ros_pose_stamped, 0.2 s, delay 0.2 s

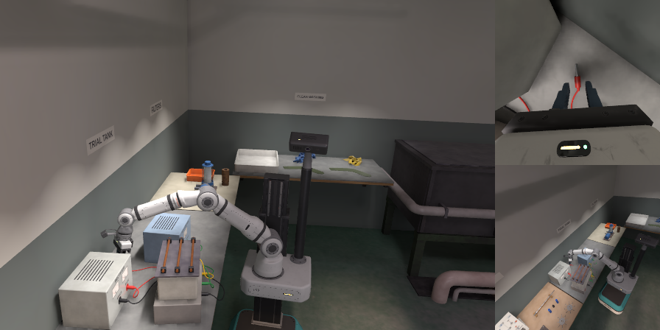R 315 -672 60, 14 -15 -98, -71 -70 0, 30. Base. Camera 1695 119 1048, -94 -14 -31, -16 99 4
pose: {position: {x: 0.3149, y: -0.6724, z: 0.0599}, orientation: {x: 0.917, y: -0.385, z: 0.096, w: 0.042}}
gripper: {position: 0.0302}
base: {forward: 0.0000, left: 0.0000, turn_left: 0.000}

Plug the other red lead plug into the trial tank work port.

pose: {position: {x: 0.3140, y: -0.6715, z: 0.0410}, orientation: {x: 0.915, y: -0.389, z: 0.096, w: 0.042}}
gripper: {position: 0.0242}
